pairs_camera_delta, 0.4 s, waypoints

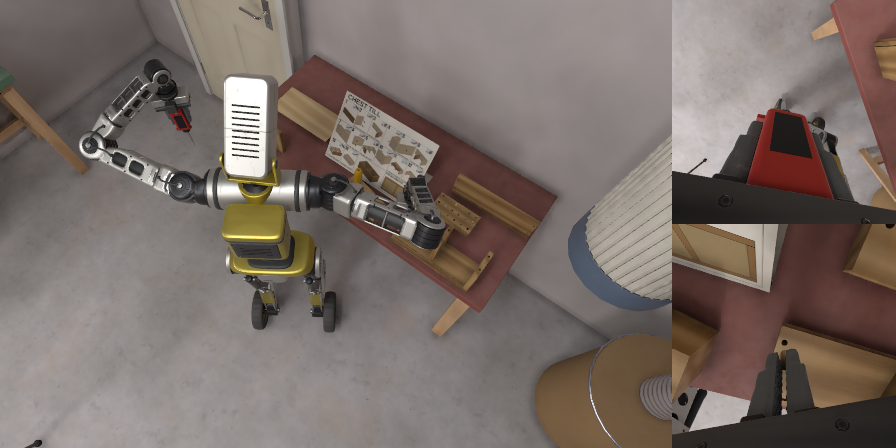R 276 -37 1681, 1 43 90, 99 12 -7, 6. L -523 -355 1497, 2 44 90, 98 -18 7, 42. Base. Camera 1580, -2 -43 -90

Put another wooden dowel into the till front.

R: position x=+0 y=+1 z=+2 grip=-6 | L: position x=+0 y=+0 z=-1 grip=-10 | base forward=+0 left=+0 turn_left=+0.0
